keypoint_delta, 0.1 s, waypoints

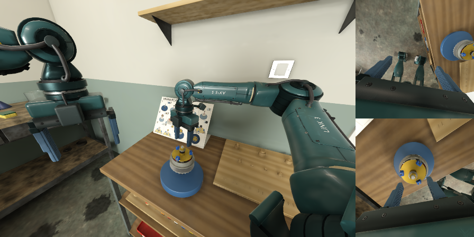R 22 288 411, -2 100 -1, 67 1 -74, 60. L -214 180 231, 0 100 0, 87 0 50, 110. Base. Head -30 25. Camera 512, 0 42 91, 100 0 0

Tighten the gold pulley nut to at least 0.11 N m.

R508447482499501500500500500 L500500500 B500500500 E500500
